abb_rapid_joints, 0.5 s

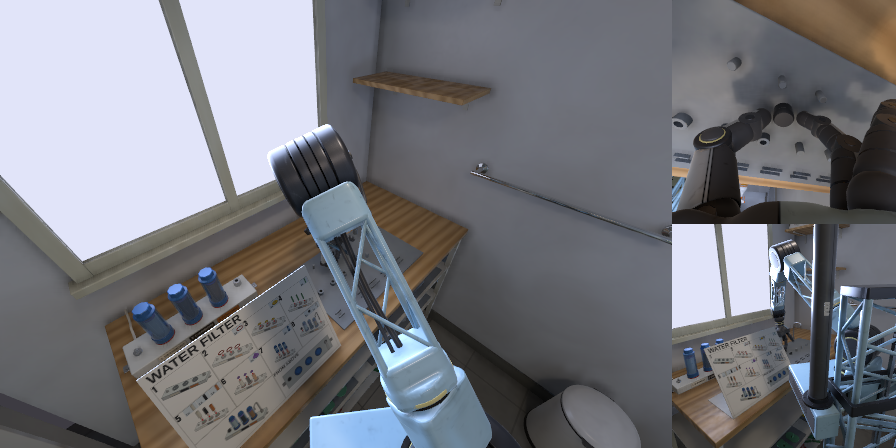R joints -33 45 -26 98 15 44 34, 727 131 856, -2 -15 -99, 85 -53 6, 34, tips 0 -30 176, 30 122 159, 0 28 178, -30 125 157. Torso joints 475. Base. Camera 25 195 1636, 76 -8 -64, -10 -99 0
MoveAbsJ [-33.2,45.2,-26.3,98.0,14.9,44.4,34.3], vmax, fine, tool0;
g_MoveTo 34.1;
Set_thumb [0.0,-29.8,175.7];
Set_index [30.3,122.0,159.5];
Set_middle [0.0,27.6,177.6];
Set_ring [-30.3,124.6,157.0];
Set_torso [475.1];
Set_base [0.0,0.0,0.0];

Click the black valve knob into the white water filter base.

g_MoveTo 10.1;
Set_thumb [0.0,-12.8,170.8];
Set_index [30.3,122.5,159.0];
Set_middle [0.0,4.2,169.4];
Set_ring [-30.3,121.1,160.0];
